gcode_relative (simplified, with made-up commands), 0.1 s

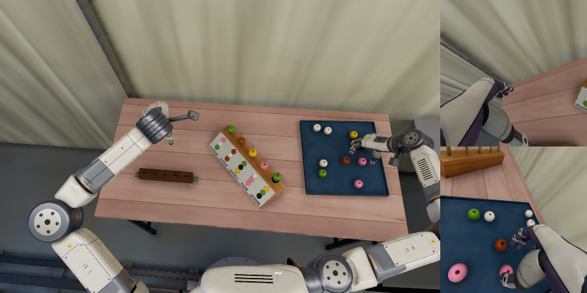R 413 -604 70, -14 6 -99, 84 53 -9, 54, tips 15 12 125, 24 82 126, 6 82 125, -10 40 66, -22 39 59. L 615 91 306, 0 0 -100, -100 0 0, 96, tips 15 12 123, 21 -106 124, 4 -106 125, -13 -107 122, -28 -104 102. Base. Camera 128 25 1151, 40 -9 -91, -25 -97 -2

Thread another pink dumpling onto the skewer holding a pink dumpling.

T1 G91 G1 X-0.6 Y-6.3 Z-2.5 A0.0 B0.0 C0.0 S54.4
